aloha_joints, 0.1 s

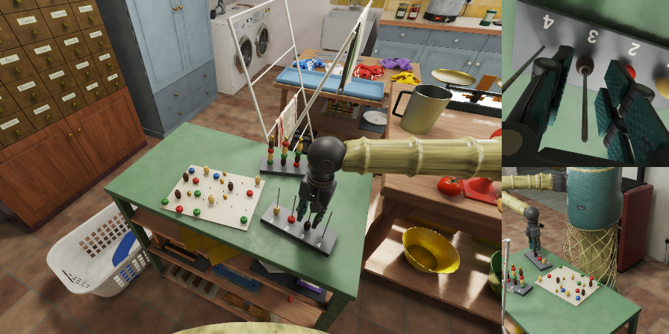R joints 99 54 74 130 88 80 -72, 560 -173 96, 0 0 -100, 54 84 0, 33. Torso joints 627. Base. Head 0 43. Camera 134 -1 682, 74 0 -68, 0 -100 0
[1.722, 0.937, 1.288, 2.261, 1.534, 1.392, -1.258, 0.29, 0.627, 0.000, 0.000, 0.000, 0.001, 0.743]

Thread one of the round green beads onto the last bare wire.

[1.776, 0.945, 1.332, 2.265, 1.616, 1.442, -1.269, 0.29, 0.627, 0.000, 0.000, 0.000, 0.002, 0.743]
